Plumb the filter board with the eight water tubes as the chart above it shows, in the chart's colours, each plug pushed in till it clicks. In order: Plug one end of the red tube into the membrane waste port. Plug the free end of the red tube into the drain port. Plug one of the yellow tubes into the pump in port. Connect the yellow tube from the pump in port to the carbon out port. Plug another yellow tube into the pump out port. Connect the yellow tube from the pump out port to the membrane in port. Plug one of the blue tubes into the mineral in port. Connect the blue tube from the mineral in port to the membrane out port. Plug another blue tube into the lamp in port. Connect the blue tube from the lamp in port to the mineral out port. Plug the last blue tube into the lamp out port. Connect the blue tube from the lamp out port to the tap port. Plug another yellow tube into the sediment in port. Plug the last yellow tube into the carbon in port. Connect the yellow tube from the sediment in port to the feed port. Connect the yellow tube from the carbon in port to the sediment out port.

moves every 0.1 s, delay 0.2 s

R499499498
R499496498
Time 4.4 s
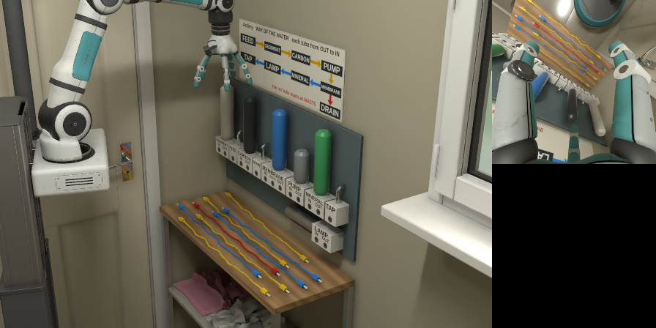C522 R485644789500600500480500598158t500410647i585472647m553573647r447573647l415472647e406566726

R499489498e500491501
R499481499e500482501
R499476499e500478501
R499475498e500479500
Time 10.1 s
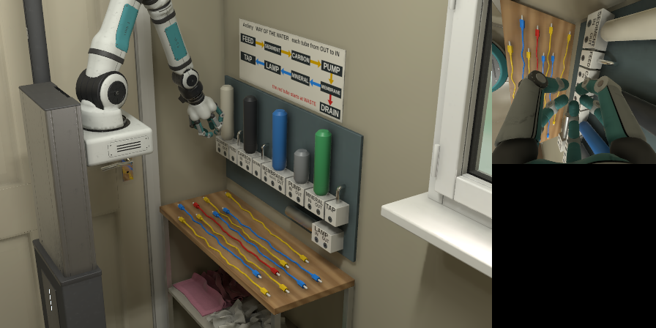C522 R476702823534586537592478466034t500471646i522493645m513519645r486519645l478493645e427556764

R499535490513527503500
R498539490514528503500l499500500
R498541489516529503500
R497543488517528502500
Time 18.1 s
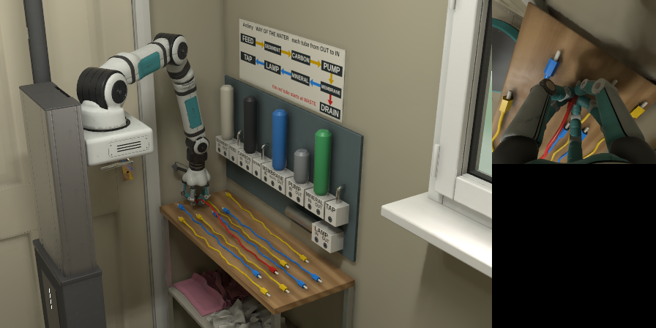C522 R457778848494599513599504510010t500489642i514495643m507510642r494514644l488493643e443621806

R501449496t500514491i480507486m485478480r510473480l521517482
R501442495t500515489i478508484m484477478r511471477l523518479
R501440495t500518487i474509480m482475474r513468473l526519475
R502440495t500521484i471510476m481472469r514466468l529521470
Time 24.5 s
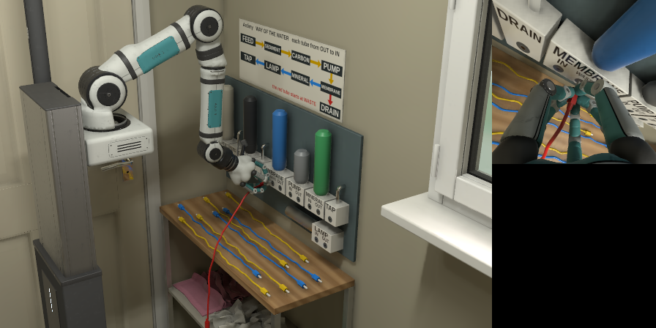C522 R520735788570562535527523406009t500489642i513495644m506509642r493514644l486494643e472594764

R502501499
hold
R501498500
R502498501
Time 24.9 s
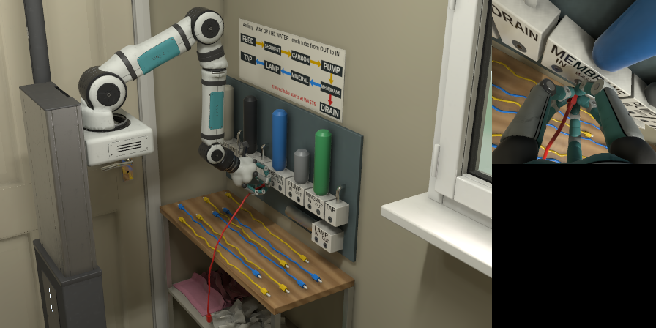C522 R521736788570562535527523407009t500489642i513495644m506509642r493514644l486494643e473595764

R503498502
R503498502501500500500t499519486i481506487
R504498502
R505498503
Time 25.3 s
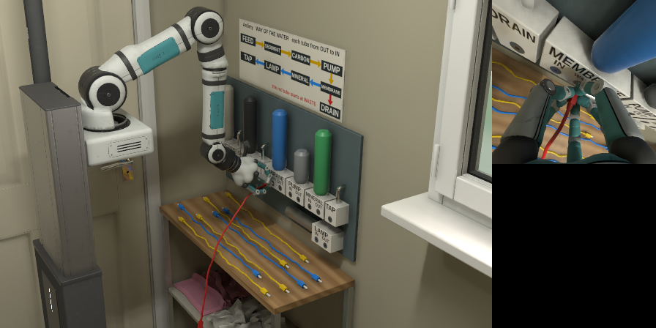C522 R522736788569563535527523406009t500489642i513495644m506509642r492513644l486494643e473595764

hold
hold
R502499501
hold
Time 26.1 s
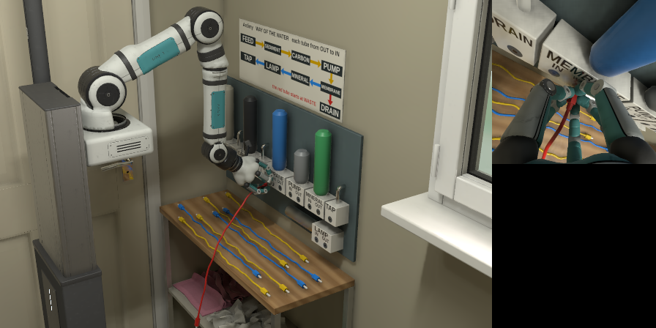C522 R523736789569563536526524407009t500489642i513495644m506509642r492513644l486494643e473595764

hold
hold
R499499499t499519486
hold
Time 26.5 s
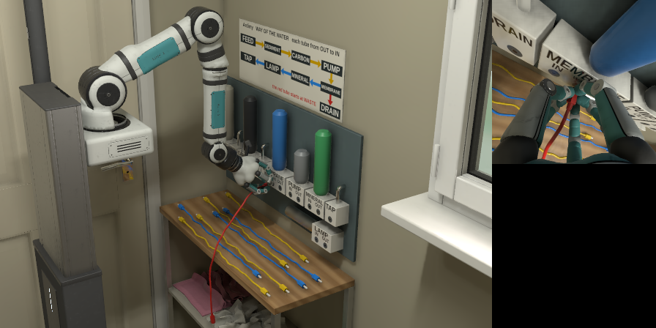C522 R523736789569563535526524406009t500489642i513495644m506509642r492513644l486494643e473595763

hold
hold
R501499500t499512492i489503493m487480481r508472479l521520480
R501499501t500502499i498501499m498496498r501495498l504504498
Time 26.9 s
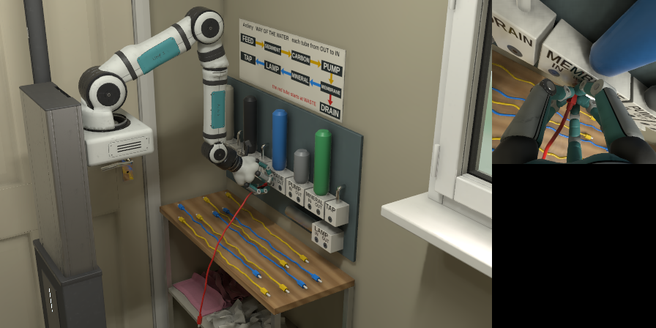C522 R523736789569563535526524406009t500489642i513495644m506509642r492513644l486494643e473595763

Rt500499500i501500500m501500500r499500500l500499500
R501499500r499500500l499500500
R501499499t500499500i501499500m501500500
R500499498500500499500t500499500i501499500m501500500r499499499l499501499
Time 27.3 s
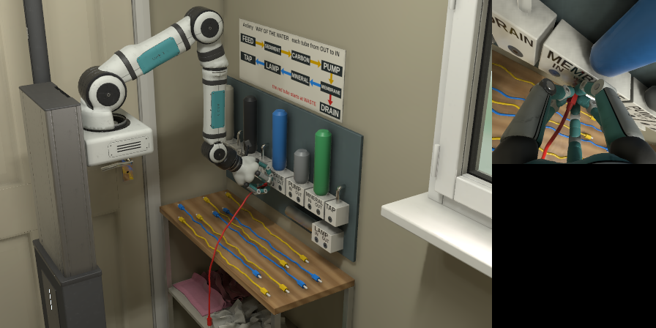C522 R523736789569563535526524406012t500488643i514495644m507510642r492515645l485492644e473595764

R498500497502499495500t500499500i502499500m501501500
R495501496505497491500
R493502494507496490500
R492501494506496490500
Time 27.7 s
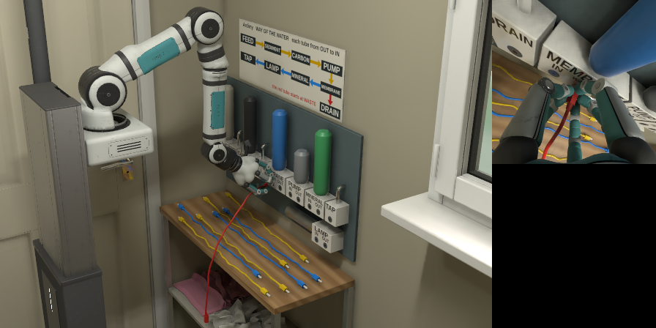C522 R523736789571560536528524407015t500486643i515494644m508511642r491516645l483492644e474596764

R495500496504498493500
Rl501500500
hold
hold
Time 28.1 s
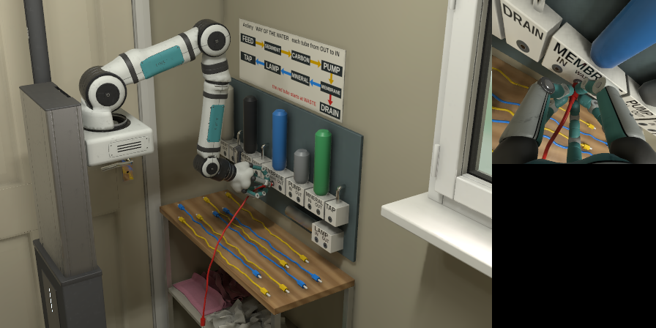C522 R520736788576547544535527410015t500486643i516494644m508511642r490515644l483493643e478605762

hold
hold
R499499499
hold
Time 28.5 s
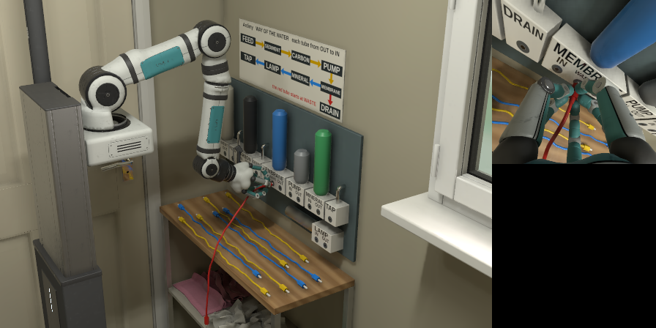C522 R520736788576547544535527410015t500486643i516494644m508511642r490515644l484493643e478605762

Rt500493504i504499502m504506504r497502502l494500503
Rt500497504i501500502m502503504r499500502l498501503
R499500499t500499503i500501502r500499502
Rt500503501i498501501m499498501r501497501l503502501
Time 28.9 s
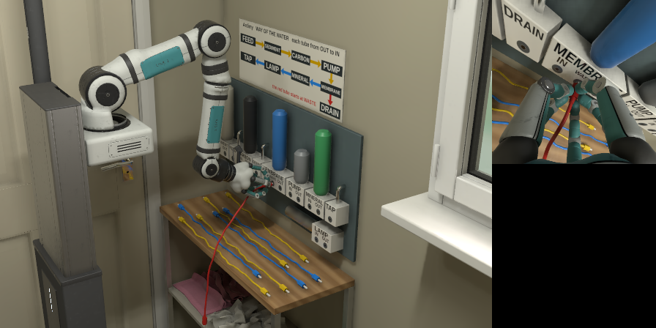C522 R520736788576547544535527410017t500484643i517494644m509512643r490515644l483493644e478605762

Rt500505500i497501500m498497500r502496500l504502500
Rt500505500i496501500m497496500r503496500l505502500
Rt500505500i496501500m497496500r503496500l505502500
R500499499t500499500i496502500m497496500r500500499l505502500
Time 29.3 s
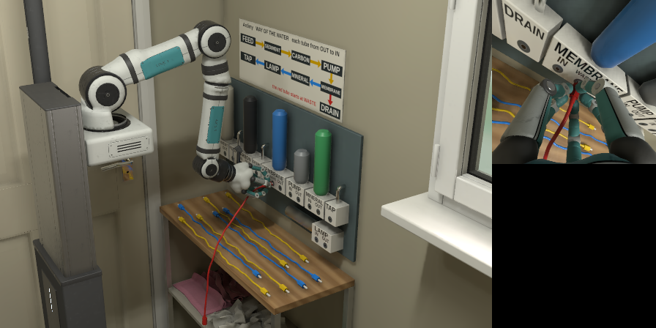C522 R520736788576547544535527410017t500484647i517495646m510514646r490514647l483494647e478605762

R501499499t500510494i488504492m492489492r508488491l513504492
R503499501t500522485i473509479m483477478r518475478l528509478
R505498502t500531476i462512464m476468462r524466464l539513461
R507497503t500530476i462512464m477468463r524466463l539514461
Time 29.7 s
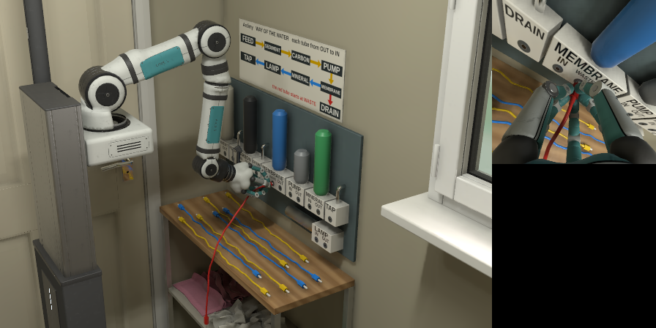C522 R520736788576547544535527410013t500486647i514495647m508511647r491513646l486495648e478605762

R510498505t500529477i463512464r523466464l538514462
R512499507m477469464
R514499508i464512465
R513499507
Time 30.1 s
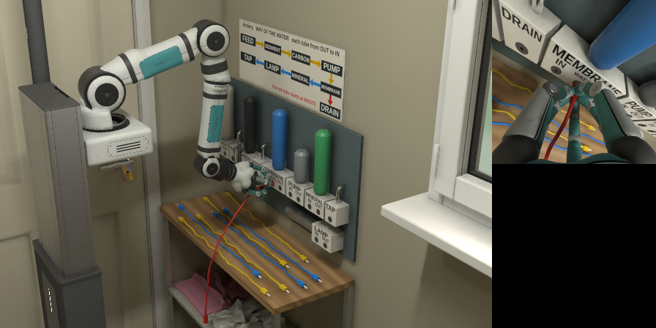C522 R521736788576547544535527410009t500489645i512496645m507510645r492512645l487495646e478604762

hold
hold
hold
hold
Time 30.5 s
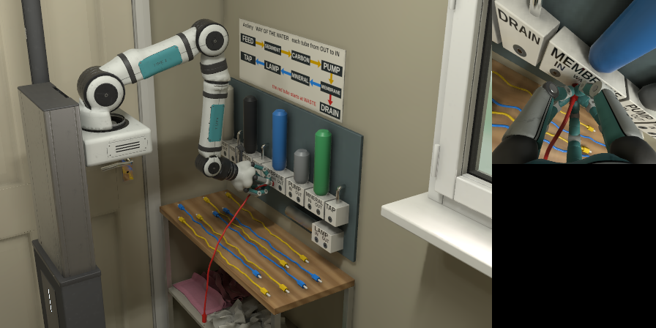C522 R522735789576547544535527410009t500489645i512496645m506510645r492513646l487495646e478604762

hold
R505499501t500519487i475508480m485477479r517475478l528510478
R499499498t500505497i493502496m496494496r505493496l507503496
R497499497t500499500i501500500m499500500r499500500l500501500
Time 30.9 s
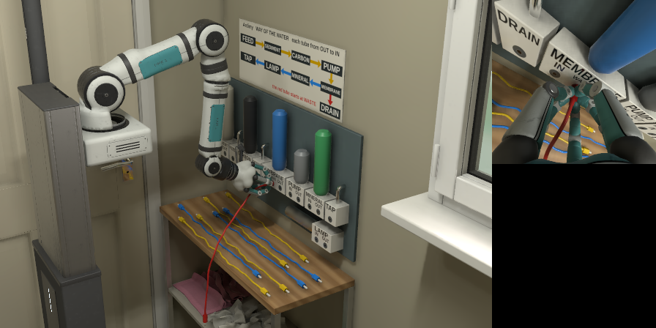C522 R522735789576547544535527410009t500490644i511497644m506510645r493513646l487495646e478604762

R495498495m499500500r499500500l499500500
R490496492t500500499m500500499r500500499
R484494490499499500500t500500499i501500500m500500499r500500499l500501499
R483492489496498500500t500496499i504498500m502503499r498503499l497499499
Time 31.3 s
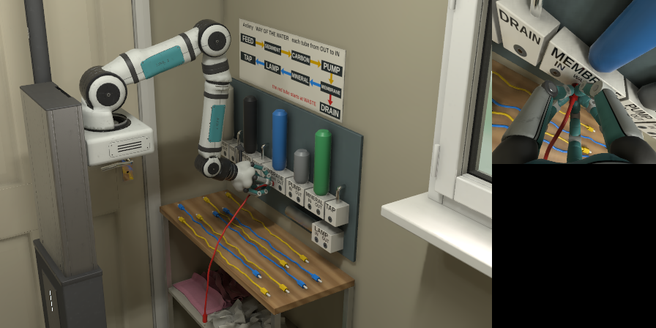C522 R521735788577547544535527410013t500487645i512496644m507512646r492515647l485493647e478604762

R484492489491495500500t500491501i509497501m505507501r495506500l493498500
R486492490482490499500t500488502i512496502m508509502r493508501l490497501
R488493492475486498500t500490502m507508502r494505501l491498501
R490494492472483499500t500494501
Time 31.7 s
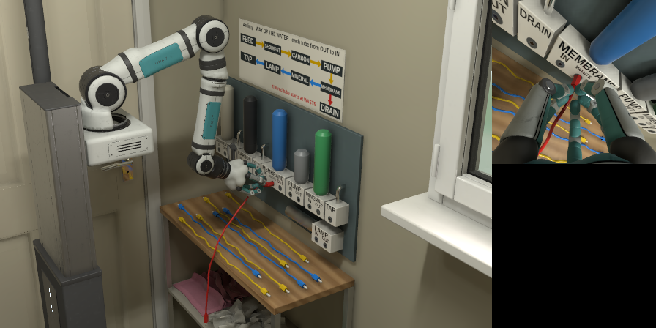C522 R515733784575550544539521410019t500484644i516495644m509514645r490517645l483493646e477600760

R490495492472481499500
R490495492473479499500
R489495493473478500500t500499500i501499500
R489496492474478501500
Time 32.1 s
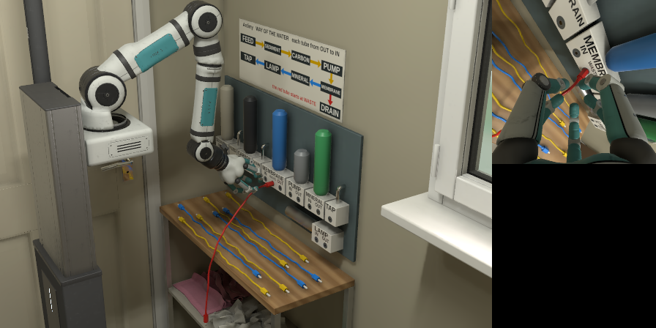C522 R510731781566565538560486421037t500474646i525492646m515522647r485522646l475491647e472588758

R489496492476477501500
R490497493477475501500
R490497493477474502500
R490497492478474503500
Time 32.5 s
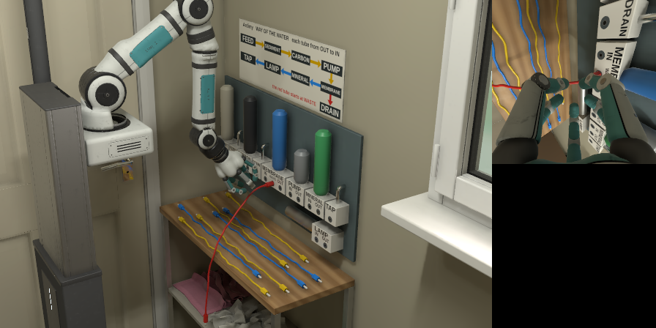C522 R505730778554578531581462455038t500473646i526491646m515522647r485522646l474491647e465579756

R490498492480474504500
R490499493482474505500
R491499493483474505500
R492499493485476505500
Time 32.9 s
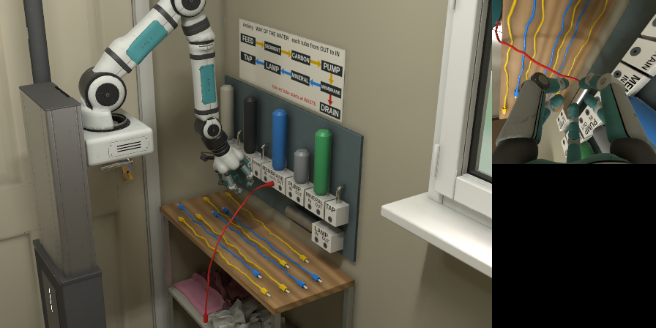C522 R500729775540589522591458503038t500473646i526491646m515522647r484522646l474491647e460573754

R492500494488479505500
R493501495490481505500
R494501495491482505500
R494502495492483506500
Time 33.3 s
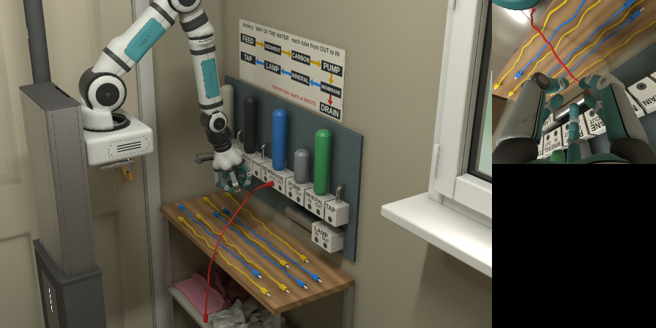C522 R496729772527595513585470543038t500473646i526491646m515522647r484522646l474491647e458571754

R495502495492483506500
R496504495492482506500
R497505496493482507500
R499506498493481507500
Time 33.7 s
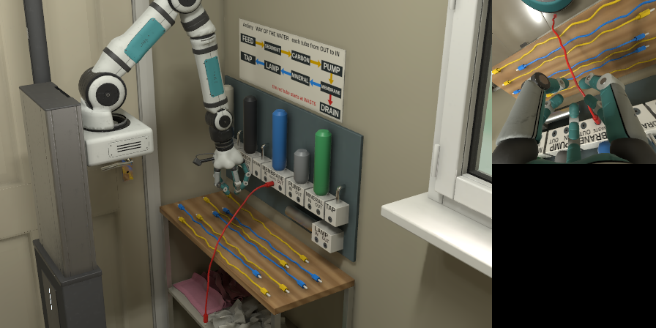C522 R494731770516599507572484567038t500473646i526491646m515522647r484522646l474491647e458571754

R502507499494480507500
R504508500494478508500
R505508502494475510500
R507509504494472512500
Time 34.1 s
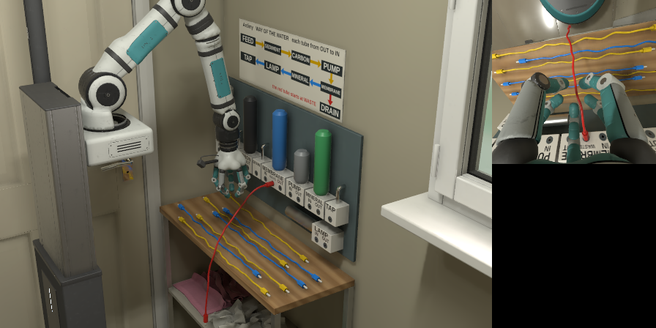C522 R493734769503600499548500588038t500473646i526491646m515522647r484522646l474491647e462576757

R508509504495470513500
R509509504497470514500
R509508504498471514500
R507506504499475512500
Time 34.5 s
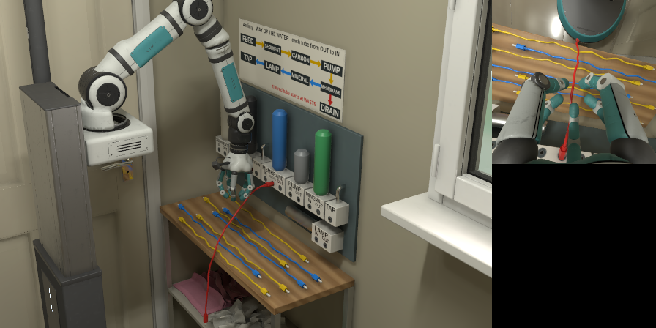C522 R496738771489599490512511599038t500473646i526491646m515522647r484522646l474491647e466582760

R505504503499481509500
R504503502500488506500
R503502501500492504500
R501501499500495503500
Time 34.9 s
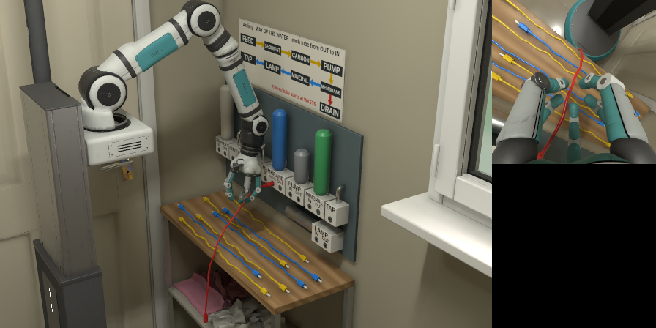C522 R499741773477595481473512596038t500473646i526491646m515522647r484522646l474491647e471590763

hold
R500499499
hold
hold
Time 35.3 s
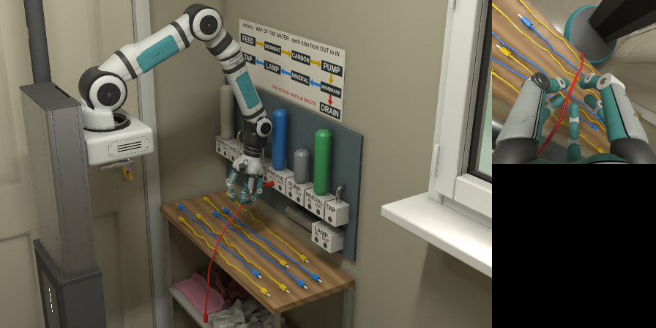C522 R500741773474594479465511593038t500473646i526491646m515522647r484522646l474491647e472593764

R500511500
R500522500
R499524500
R500517499501500499500
R499508499
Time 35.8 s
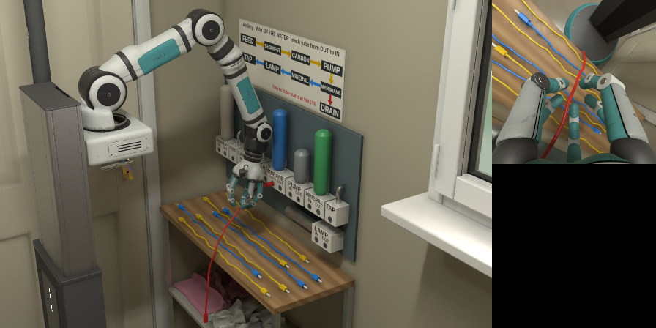C522 R500747773474594479465511593038t500473646i526491646m515522647r484522646l474491647e473597765

R499502499
hold
hold
R500501499t500501500i499501500m499498500r501499500l502501500
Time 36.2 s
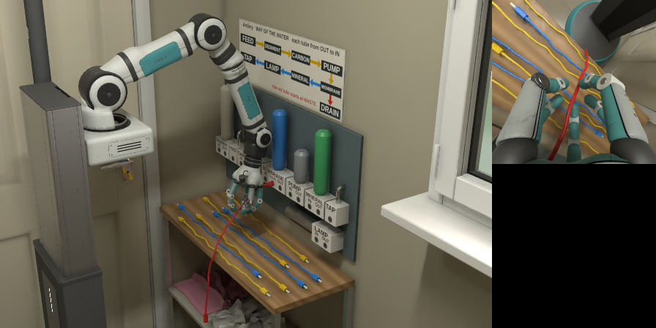C522 R500751773475595480465510593038t500473646i526491646m515522647r484522646l474491647e475600765

R500503498t500505500i496502500m497496500r503496500l505502500
R499503498t500508500i493503500m497496500
R498501498t500505500i496501500m497495500r503496500l505502500
R497501498t500505500i495501500m497495500r503496500l506502500
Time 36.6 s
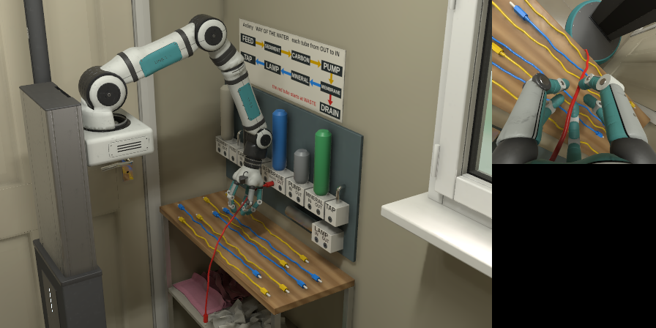C522 R500752773475595480465510593032t500476646i524492646m514520647r486520647l477492647e475601765

R497501498t500504500i495501500r503496500
R497502497t500503499i496501498m498497498r502497498l504501498
R497503497t500505498i493502497m496494496r504494497l507502496
R496504497t500499500i501500500m500499500r499500500l501500500
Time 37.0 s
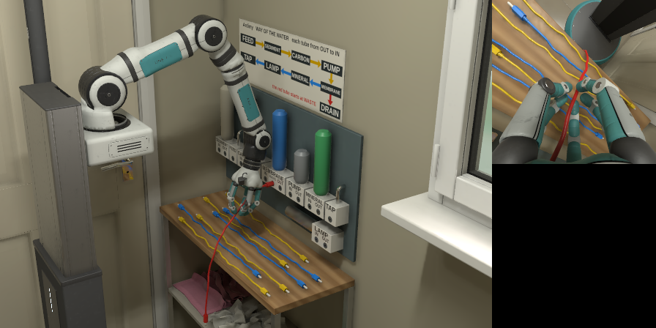C522 R499753773475595480465510593020t500483646i517494646m511514647r489515646l483494647e475602765

R496504497t500502499i497501499m498497499r502497499l504501499
R496503497t500502499i497501499m498497499r502497499l503501499
R497503497m497497498
R498502497
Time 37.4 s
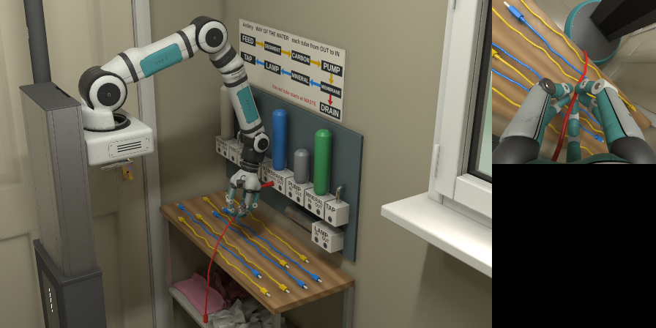C522 R497755772475595480465510593014t500484645i515495645m509512645r491512645l487495645e475602766

R499500498t500497502i503499502m503504502r498503502l495499502
hold
Rr498503502l496499502
hold
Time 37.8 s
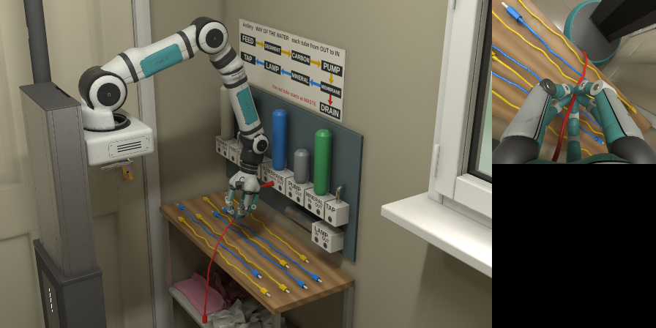C522 R497755771475595480465510593013t500485645i514495645m508511645r491511645l487496645e476603765

Ri501500501
hold
hold
R498499498t500501500
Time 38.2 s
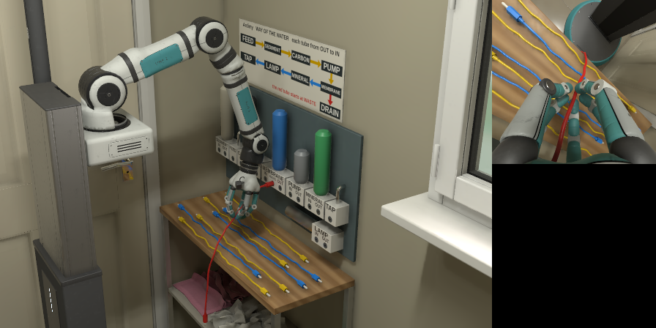C522 R497755771475595480465510593018t500483647i516495646m510514646r490513646l484495646e476603765

R497499497t500504500i496501500m498498501r502497500l504501500
R495499497501501499500m498497501
R493499496t500502500i498501500m498498500r501499500l502501500
R489499496500501500500t500504498i494502497m497495497r503496497l505502497
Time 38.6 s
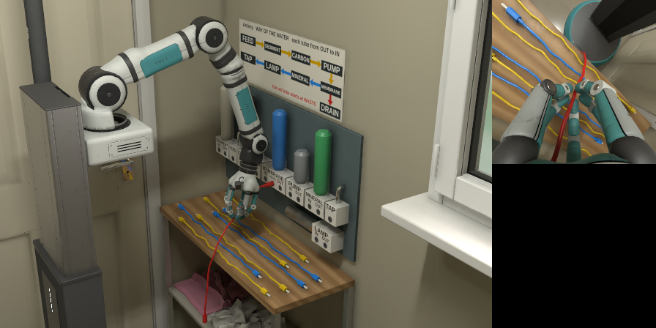C522 R496755771475595481466510593014t500486647i514495647m509513647r491512647l486495647e475602765

R485500497499501502500t500501500i499501500m499498500r501499500l501500500
R479500499497504504500t500502499i496501498m497497498r502497498l504501498
R475500502496508506500t500503498i495502497m497496497r503496497l505502497
R475500505496513506500t500500501i500500501m500500501r500500501l500500501
